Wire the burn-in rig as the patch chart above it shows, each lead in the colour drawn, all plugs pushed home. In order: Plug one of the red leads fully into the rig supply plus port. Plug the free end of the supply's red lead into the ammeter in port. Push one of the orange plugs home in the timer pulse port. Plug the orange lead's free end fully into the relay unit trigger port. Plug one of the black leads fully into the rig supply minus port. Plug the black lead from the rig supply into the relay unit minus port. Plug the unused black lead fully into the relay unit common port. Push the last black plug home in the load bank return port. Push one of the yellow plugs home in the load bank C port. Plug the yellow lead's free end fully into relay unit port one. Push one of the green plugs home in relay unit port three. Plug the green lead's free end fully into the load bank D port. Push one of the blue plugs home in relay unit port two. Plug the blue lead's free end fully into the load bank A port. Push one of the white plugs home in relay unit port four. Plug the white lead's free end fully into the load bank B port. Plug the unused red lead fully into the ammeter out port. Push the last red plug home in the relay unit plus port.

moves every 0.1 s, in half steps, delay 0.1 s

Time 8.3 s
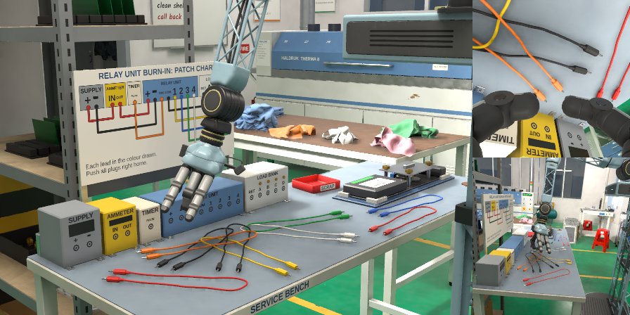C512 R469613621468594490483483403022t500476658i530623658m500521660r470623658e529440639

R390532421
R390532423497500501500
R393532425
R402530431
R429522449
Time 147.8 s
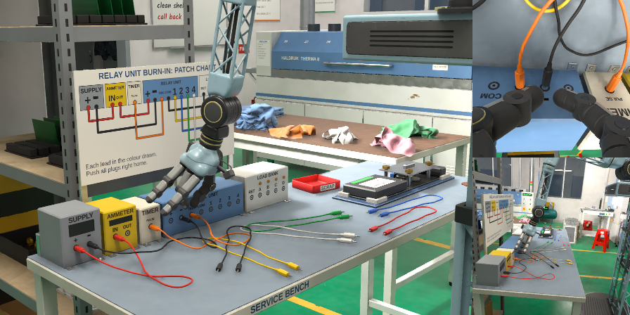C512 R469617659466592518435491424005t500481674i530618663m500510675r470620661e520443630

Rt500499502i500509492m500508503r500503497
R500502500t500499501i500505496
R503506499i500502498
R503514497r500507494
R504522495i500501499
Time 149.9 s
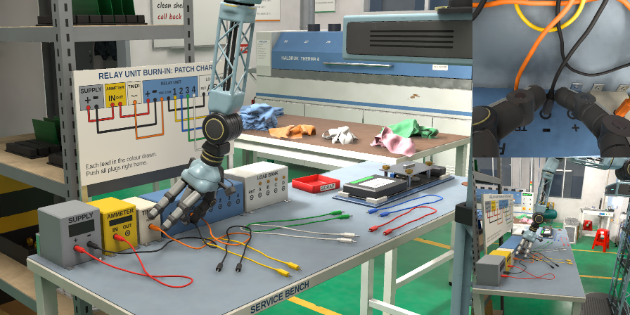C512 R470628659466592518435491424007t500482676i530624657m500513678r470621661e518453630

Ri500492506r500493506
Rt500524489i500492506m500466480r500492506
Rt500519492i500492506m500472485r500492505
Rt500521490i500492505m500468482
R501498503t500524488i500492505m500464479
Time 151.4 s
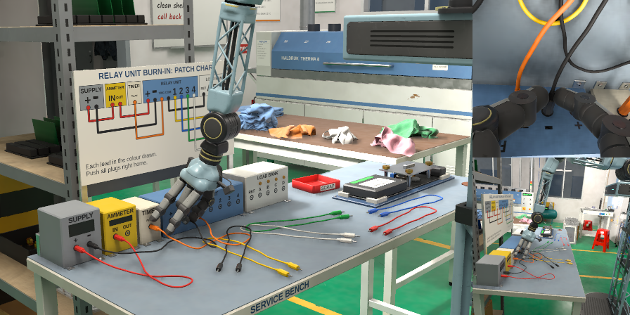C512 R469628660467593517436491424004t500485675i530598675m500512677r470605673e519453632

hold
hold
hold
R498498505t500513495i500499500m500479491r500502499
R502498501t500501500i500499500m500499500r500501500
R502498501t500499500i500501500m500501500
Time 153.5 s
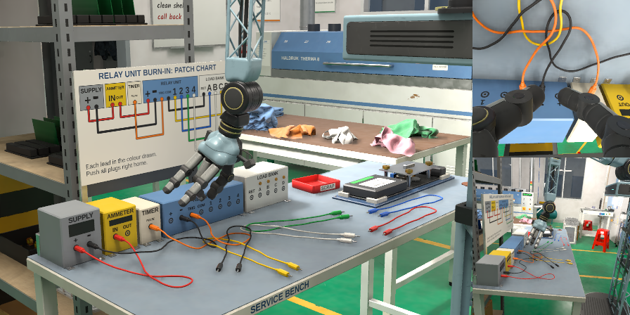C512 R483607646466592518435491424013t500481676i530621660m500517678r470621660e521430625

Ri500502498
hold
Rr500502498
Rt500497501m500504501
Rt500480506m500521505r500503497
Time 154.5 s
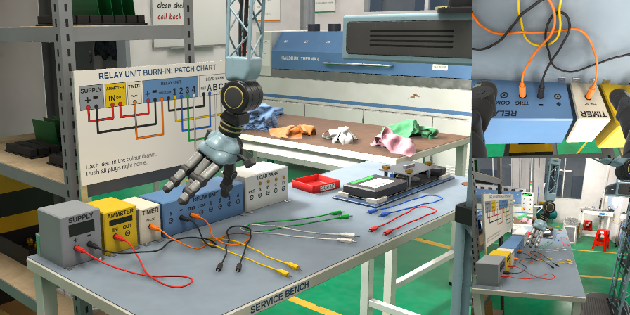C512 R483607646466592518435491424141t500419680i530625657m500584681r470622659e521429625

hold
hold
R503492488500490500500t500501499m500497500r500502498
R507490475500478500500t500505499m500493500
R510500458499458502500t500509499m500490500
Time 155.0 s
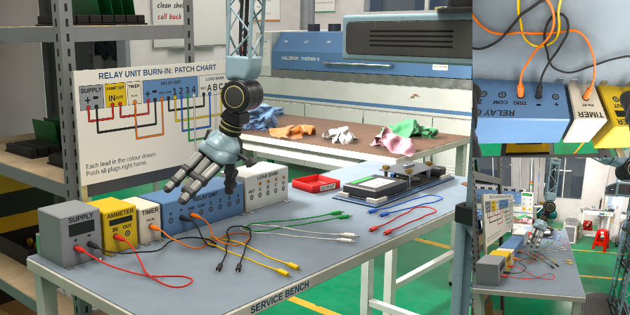C512 R483606644466592517438491422152t500410677i530625657m500588678r470622659e522429625

R512514448497442501500t500510499m500490499
R511522450496432500500t500510500m500490500
R511524455494428499500t500508500m500490500
R510522458494430499500t500507500m500490500
R510520463493432497500t500506500m500489500
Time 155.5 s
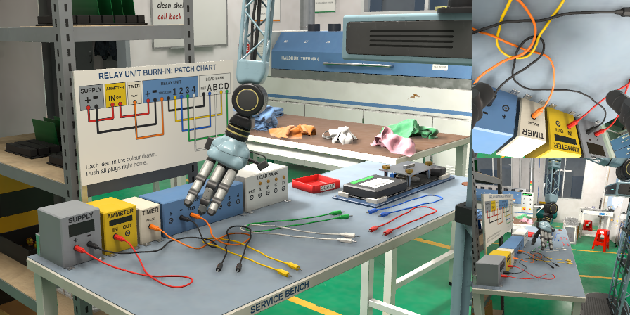C512 R485610632463593495487490401124t500424676i530625657m500571678r470621660e530432636

R508518466493438497500t500506500m500489500
R507516475495442498500t500507499m500489500
R507516475496442498500t500508499m500489500e612582593
R507518468495438496500t500508500m500489500e608600582
R505518463495432496500t500509500m500488497e588606563
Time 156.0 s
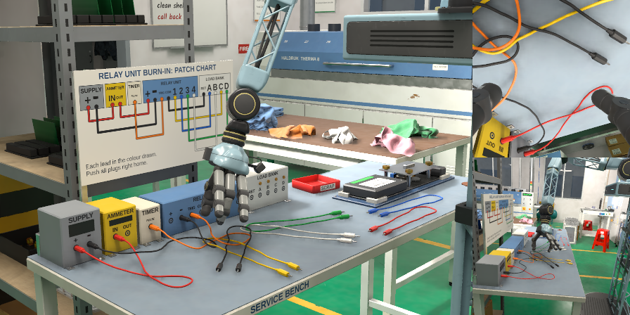C512 R488615623474593475539487409097t500434676i530625657m500555678r470621660e552446658

R507520464495430496500t500509500m500488492e562604543
R509522460495430496500t500509500m500489488e531596520
R508526458498430495500t500509500m500490486e498580504
R508530453500430496500t500509500m500490490
R507528450500432496500t500510495m500490494
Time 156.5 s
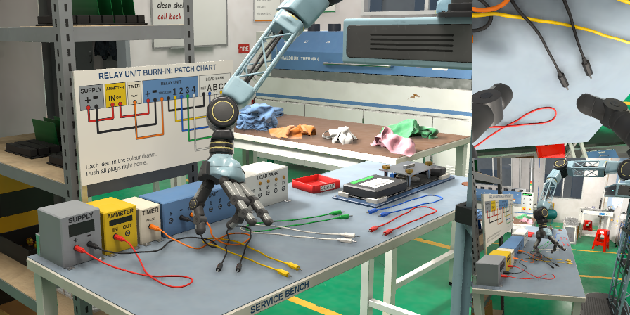C512 R490621613498593464584482449066t500446676i530625657m500535663r470621660e565470667

R513532447499440497500t500511490m500490498
R509524456501462498500t500511486m500494500
R507516470502482501500t500510486m500495500
R504508486t500510491m500496500
Rt500508496
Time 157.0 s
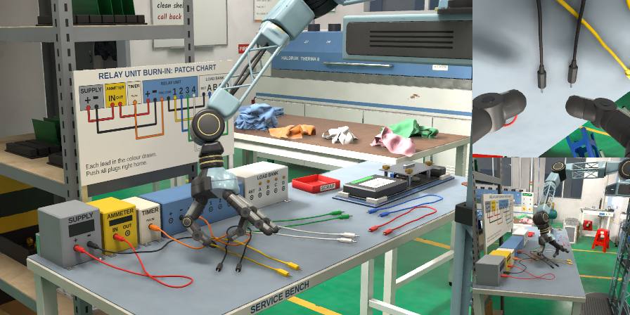C512 R493627603512593466597481483037t500464660i530625657m500524660r470621660e555478662

R500500500t500507499
Rt500505500
Rt500506500
Rt500502500i500499501m500498499
Rt500500501i500499500m500499500
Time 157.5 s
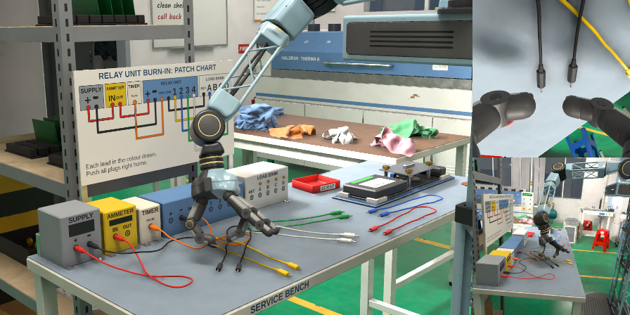C512 R493627603512593466597481482025t500473658i530625657m500522660r470621660e554478662

Rt500502500
Rt500502499i500499500m500497499
Rt500501499i500501499m500501500
Rt500502500i500501500r500504496
hold
Rr500505496
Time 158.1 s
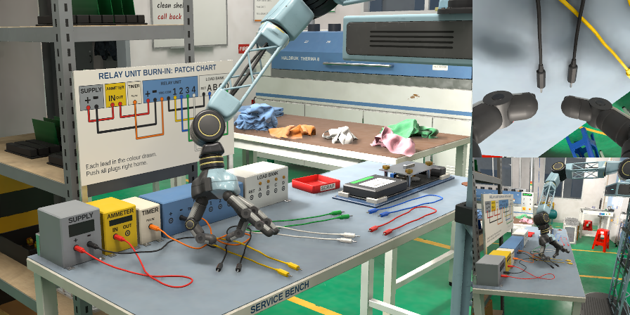C512 R493627603512593466597481482023t500475657i530625657m500521660r470621660e554478662

hold
Rr500503497
R500510500
R499524502
R499540502500498500500
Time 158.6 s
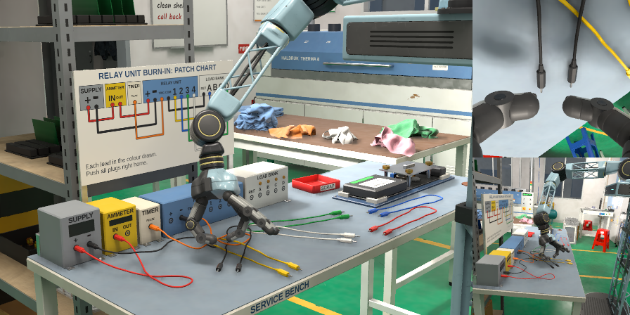C512 R493627603512593466597481482022t500476658i530624657m500522660r470625657e554478662

R499550502t500503499i500498502m500495498r500497502
R500548500t500502500i500500499m500498500r500500501
R499538502t500502499i500499500m500497499r500500501e498534495
R500526500t500499500i500501499m500501501r500502499e500528496
R502518501t500499500m500500501
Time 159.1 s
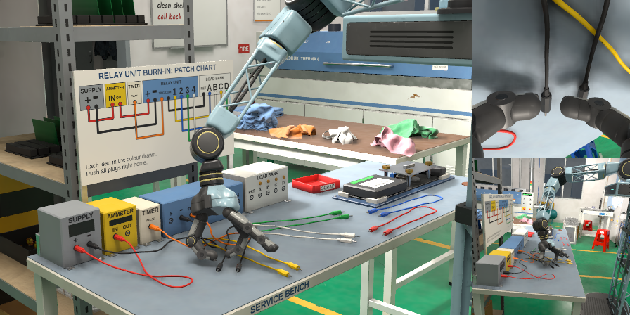C512 R492638603513593466597481483018t500478657i530621660m500519659r470625657e553487660

R500510500500500500500t500504499i500502498m500494498r500497502
Rt500502500i500503497m500500501r500499500
Rt500503500i500502498m500496499r500499501
Rt500499501i500505496m500501501r500502498
Rt500502502m500497501
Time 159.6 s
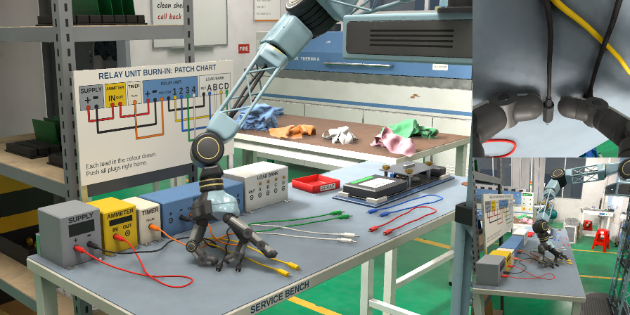C512 R492641603513593466597481483014t500480657i530620661m500517659r470623658e553490660

Rt500504501m500496501r500501499
hold
Rt500504501m500495500
Rt500504501m500495500
Rt500499500m500498499
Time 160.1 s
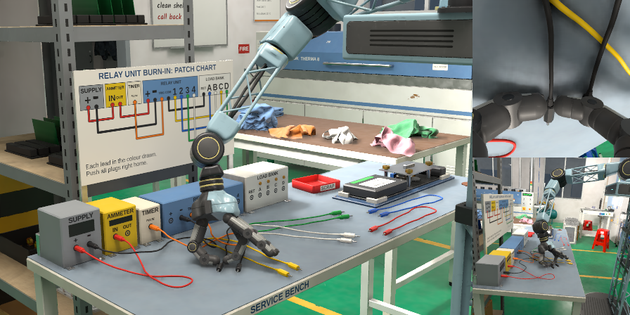C512 R492641603513593466597481483005t500484657i530624657m500512660r470625657e553490660

Rt500503497i500497502m500491494r500496504
Rt500507494i500494505m500484489r500493506
Rt500510494i500493506m500481488r500493506
Rt500508495i500492506m500485490r500492506
Rt500505497i500492506m500490494r500492506
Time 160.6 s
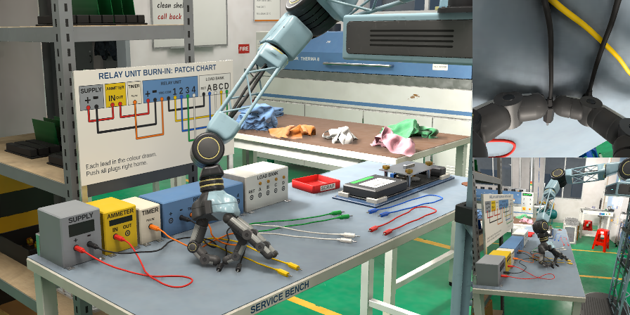C512 R492641603513593466597481483005t500484657i530620661m500512660r470619662e553490660

R500498500t500504498i500492506m500491495r500492506
R500492500i500492505m500492495r500492505
R500486500i500492505r500492505
R500476500501500494500i500492505r500492505
R500466500499500488500i500492505r500492505
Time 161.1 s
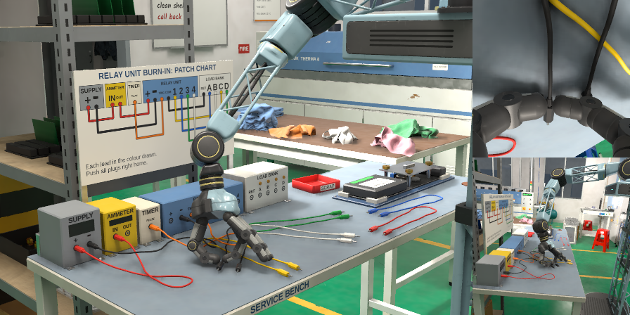C512 R492639603513593466597481483005t500483658i530607670m500511660r470607670e553489660

R498462499498500486500t500505497r500494503
R500466500498500486500r500497501
R500474500498500490500i500499500m500491495r500498501
R500484500m500492496r500497501
Ri500499500
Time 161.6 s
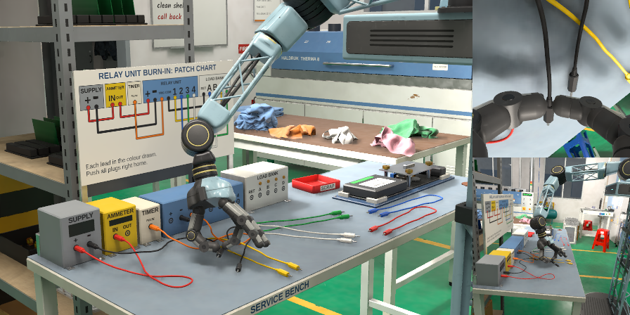C512 R493631603522591465594471483004t500483658i530599675m500511660r470599675e551485659

Ri500497501r500497501
Rr500498501
Ri500497501
hold
R501494498
R499476497500502500500
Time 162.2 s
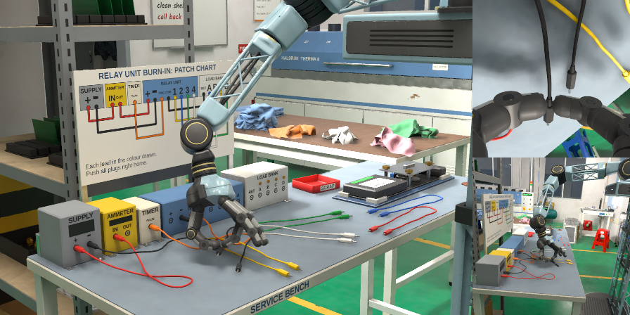C512 R493630603522591465594471483004t500483658i530595676m500511660r470595676e551484659

R498454504500514500500
R499432526500538500500
R504428550498560499500
R507446573499574497500t500506496m500490495e591452547
R507472579497576497500t500508495m500489493
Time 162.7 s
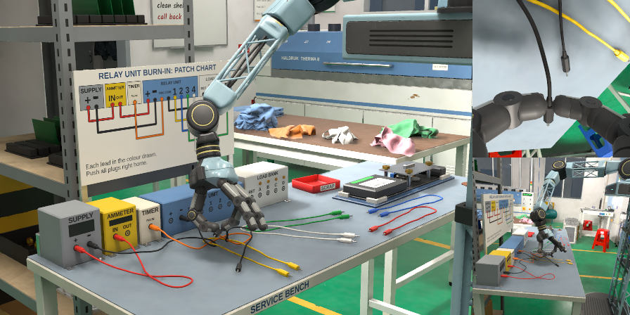C512 R492619607513591461588471462004t500483658i530595676m500511660r470595677e558473664

R506492581496576498500t500509494m500487492
R506498577498574499500t500510494m500485491
R507502573498574499500t500511493m500483490
R503504571498574499500m500483489
R505508574497576501500t500513492m500481489
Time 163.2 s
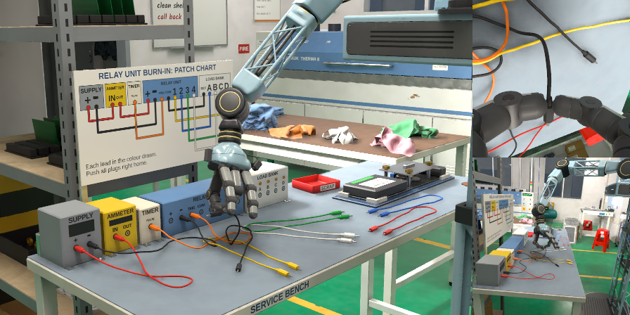C512 R493615626488590459545468417004t500483658i530595676m500511660r470595677e577467672

R505508572497576501500
R506508570499574502500
R505510572500574500500
R504514576500574500500
R502522580500574500500
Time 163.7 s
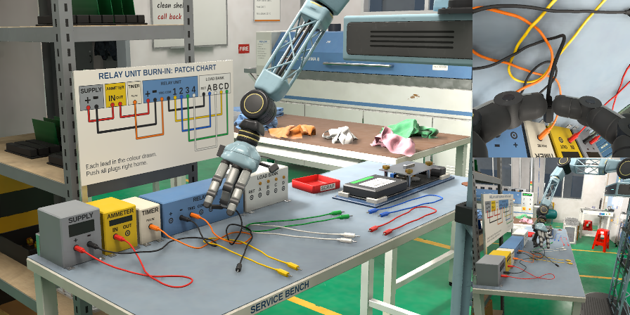C512 R494617645465590474485466407004t500484658i530595676m500511660r470595677e582459673

R495538576500572500500
R485552568500564500500
R475550552502546501500
R472540538502528501500
R480524522
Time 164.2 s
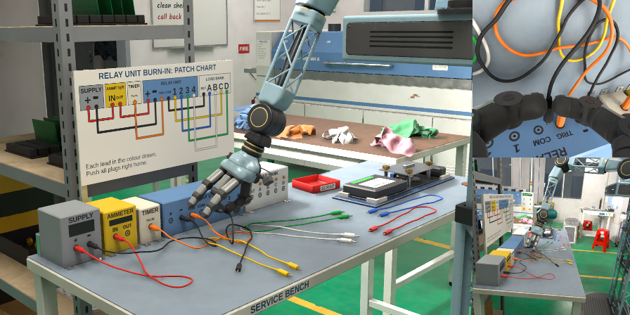C512 R491627664455589495437465431004t500484658i530595676m500511661r470595677e570460669

R489514510503502499500
R497504503503500499500m500482489
Rt500509494i500499501m500488493r500499500
Rt500507496m500492496
Ri500499500
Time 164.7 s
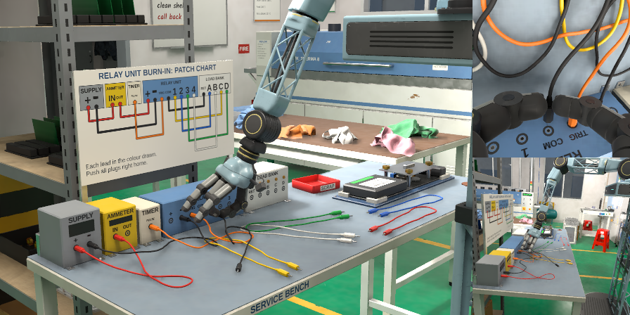C512 R488630667455589499433466434004t500484658i530595676m500511661r470594677e566463667

hold
Rm500491495r500501500
hold
hold
hold
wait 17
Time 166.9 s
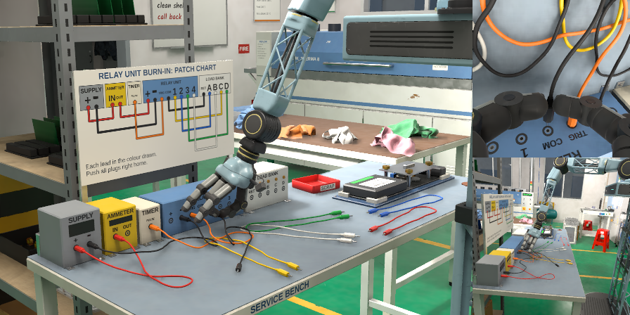C512 R488630667455589499433466434004t500484658i530594676m500512661r470594677e566463667

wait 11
R494500504t500506497i500501500m500490494
R489500506
R487500510
R490500509
R492500509
R492500509
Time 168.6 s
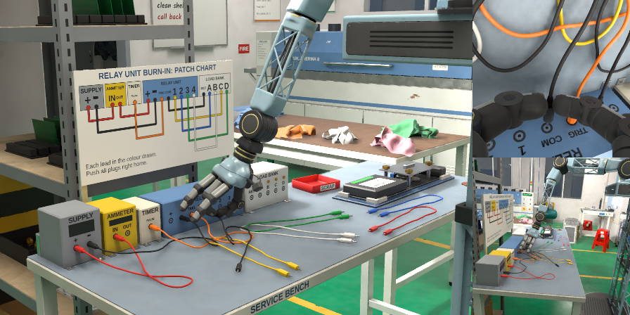C512 R486630668455589499433466434004t500484658i530595676m500511661r470594677e565463667

R490502509
R490504509
R492502509498494499500
R494498513497490497500
R496496514t500506496m500489493
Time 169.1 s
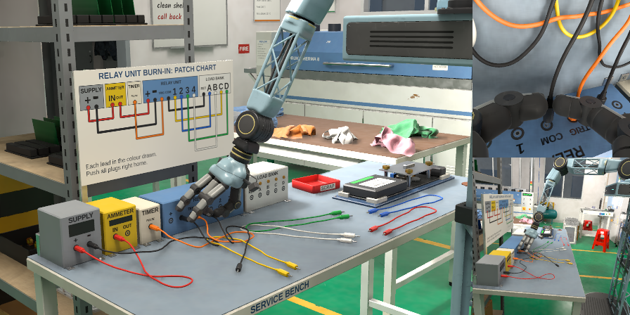C512 R484631670456590498434466433004t500484658i530595676m500511661r470594677e566466668

R494496513498496499500t500507496m500487492
R492498508t500509495m500485491
R495498507t500510494m500484489
Rt500511493m500482488
Rt500512492m500480487
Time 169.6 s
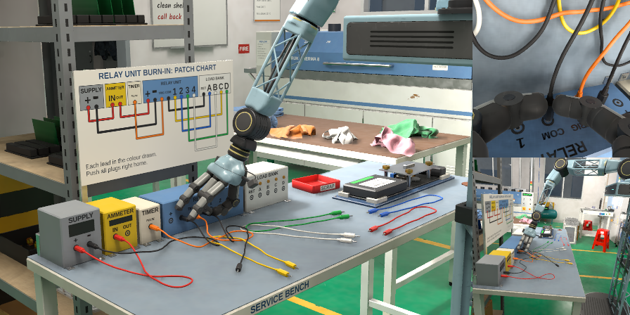C512 R483630672457590495436465431004t500484658i530595676m500511661r470594677e569467669

hold
hold
R500498500
R500494500
R500494500502498501500m500481487
R497496503502494501500t500509494i500499500m500485491r500499500
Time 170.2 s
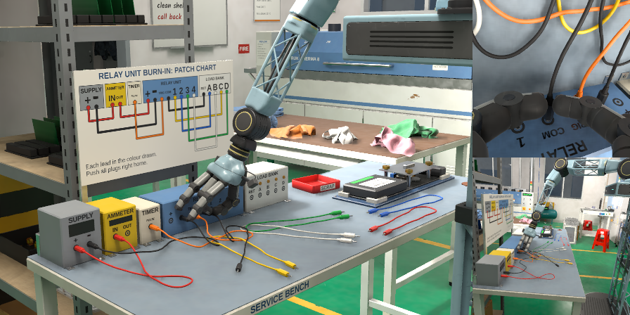C512 R483630673457590495436465431004t500484658i530595676m500511661r470594677e569467669

R497498503500492500500t500510493m500483489
Rt500512493m500482488
Rt500512492i500501500m500481487r500501500
hold
R497498503
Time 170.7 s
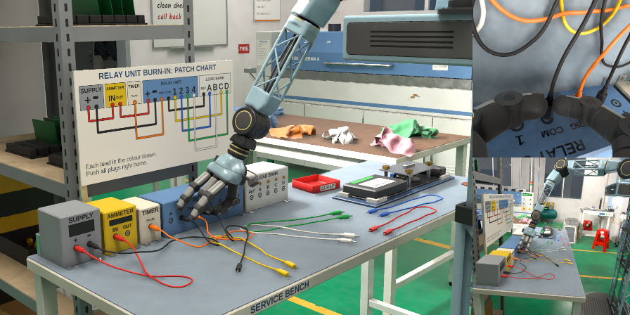C512 R483630673457590493438466429004t500484658i530594676m500511661r470594677e570468669

hold
Rt500507496m500489493
R498498499t500501500m500499500
R499498497t500499500m500501500
R501498498499496502500
R500500500498492504500t500498500m500502500
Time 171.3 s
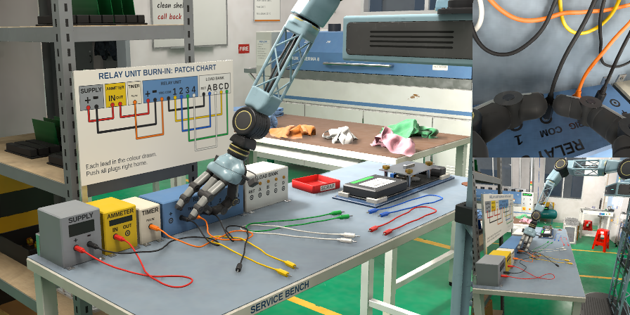C512 R483629672457590493439466429005t500484658i530595676m500512661r470595677e570468669

R502500501499488506500t500497500i500510495m500504500r500510495
R502500501500490504500t500494499i500517491m500507499r500517491
Rt500496499i500520488r500517490
Rt500498499i500516489m500503499r500515490
Ri500513490r500512491
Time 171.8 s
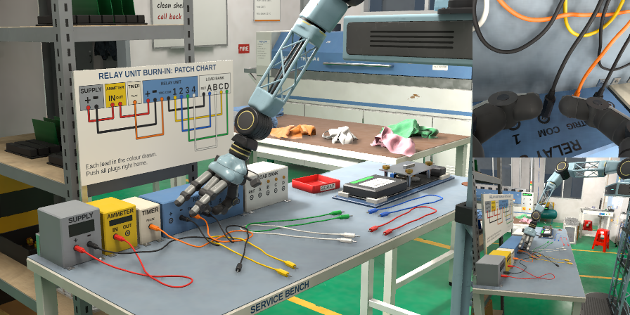C512 R483629672455589490445464425016t500479658i530613667m500518660r470611668e577472672

Ri500509493r500511491
Rt500500501i500506495
R499502497499498502500r500504496
R498506495499496502500r500502498
R498512495499496502500i500502498
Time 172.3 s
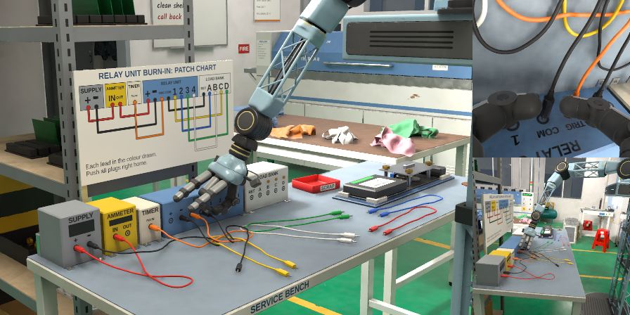C512 R483630672455588490445463425017t500478658i530623659m500518660r470624658e577472672

R496514494499496502500
R496512494
R499504497
hold
Rt500502500i500502498m500499500
R500500500t500505500m500495500
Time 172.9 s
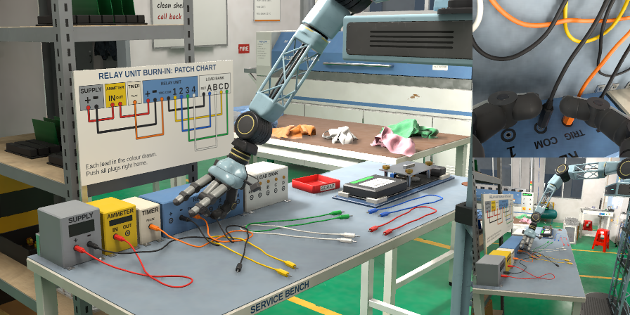C512 R482632671454588488447462424017t500479658i530622659m500518660r470624657e579476672

Rt500505500
Rt500505500i500503497m500495500
Rt500501500m500495500
Rt500498500m500495500
Rt500501498m500497498
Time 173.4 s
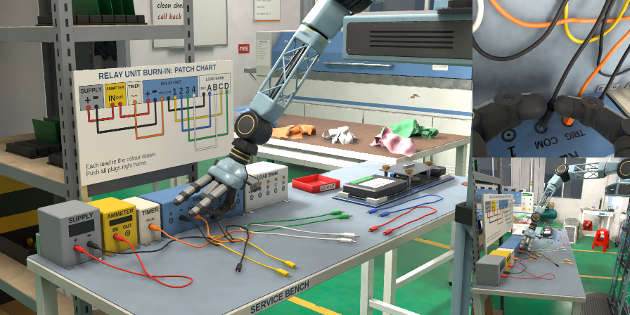C512 R482632671454588488447462424006t500483659i530621660m500512660r470624657e579476672

Rt500510495i500500499m500487492r500495504
Rt500516491i500497503m500479485r500493506
Rt500517490i500494505m500476483r500492506
Rt500517490i500494505r500492506
Ri500493505r500492506
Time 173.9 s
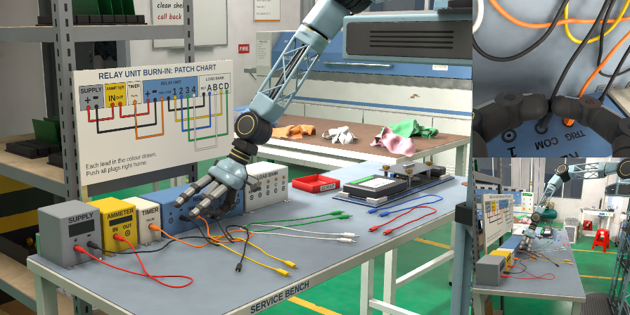C512 R482632671454588488447462424002t500485658i530616664m500510659r470617663e579476672

Ri500494504m500475483r500492505
Ri500495503r500492505
R499498502t500517489i500495503r500492505
R498498505i500494503m500474482r500492505
R496498509i500494503r500492504
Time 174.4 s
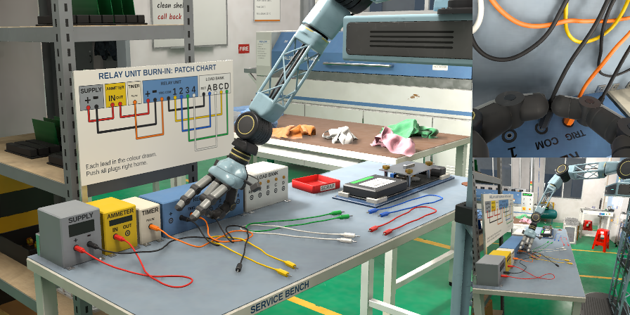C512 R482632671454588488447462424002t500485658i530607671m500510660r470605671e579476672

R494496513i500494503r500492504
R491496516t500517489i500494503r500494503
R488496517
R487496519t500517489i500495502r500498501
hold
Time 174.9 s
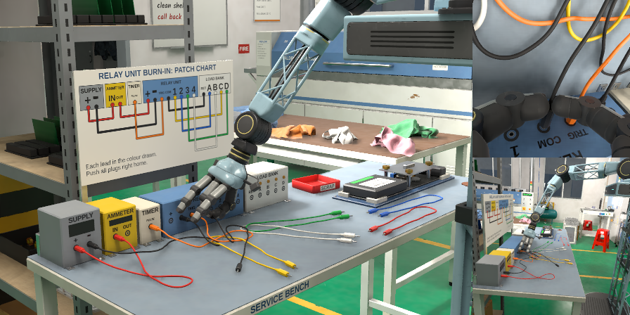C512 R482632672455588488447462424001t500486658i530598675m500510660r470595676e580478672

hold
hold
R497496507t500515490i500502499m500476483r500502499
R498496505t500507495i500513493m500488491r500512494
R498498504t500495500i500523486m500504498r500517491
R501498503t500490501i500521487m500511500r500521487
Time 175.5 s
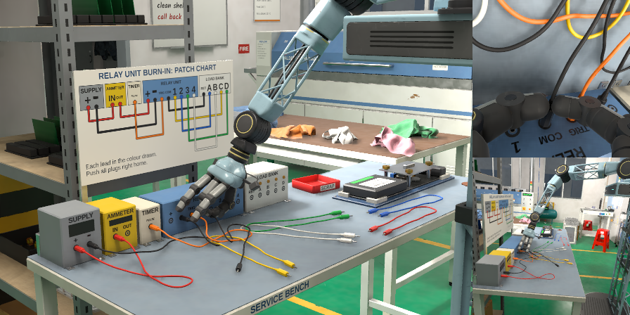C512 R482632673454588488447462424002t500486658i530599674m500510660r470599674e580477672

R502498501t500490501i500515489m500512500r500516489
R505500498t500493500i500510492m500509501r500512490
R509494495t500497500m500503501r500507494
R516482494500496500500r500504496
R530464482500484500500t500501500m500499500
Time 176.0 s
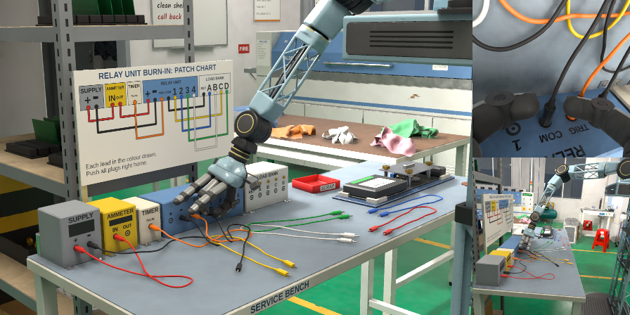C512 R482631673454588488447462424023t500476658i530624658m500522660r470621660e580476673

R543452467500468500500t500501500
R549454443503450499500r500504496
R547462429505436498500
R538474423508430497500e516482503
R530482421508428497500
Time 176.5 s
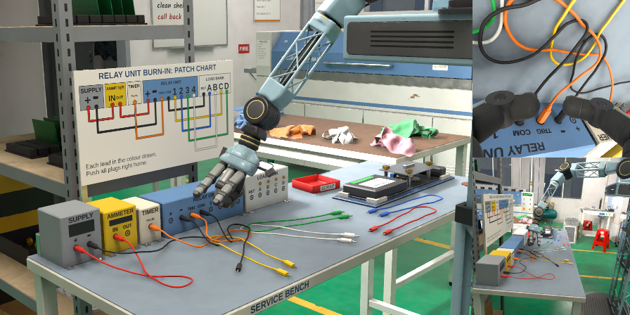C512 R492621662460589477474465410022t500476658i530625657m500522660r470621660e591469675

R522486425510428498500
R519490427509430500500
R514492428510430502500
R513496427510430502500
R509496425509430504500
